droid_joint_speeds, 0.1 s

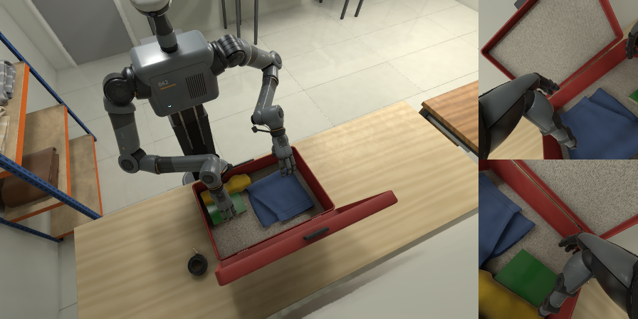R joints 23 22 -54 104 12 -85 57, 478 -11 168, -25 -2 -97, 96 8 -25, 96, tips 17 -22 117, 30 113 120, 6 114 121, -19 115 116. L joints -21 55 -16 137 10 -53 45, 452 270 263, 17 -1 -99, -98 7 -17, 96, tips 17 13 122, 29 -105 124, 6 -107 124, -18 -107 121. Torso joints 848. Base. Camera 883 -83 1172, -50 19 -85, 41 91 -4

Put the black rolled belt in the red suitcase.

[-0.09, 0.23, 0.07, 0.28, -0.12, 0.21, -0.12, 0.00, -0.002, -0.063, -0.030, 0.000, 0.025, -0.007, 0.000, 0.000, 0.000, 0.000, 0.018, -0.008, 0.00, 0.00, 0.00, 0.01, -0.01, 0.00, 0.00, 0.00, 0.000, 0.000, 0.000, 0.000, 0.000, 0.000, 0.000, 0.000, 0.000, 0.000, 0.000, 0.000, 0.000, 0.000, 0.000, 0.00]
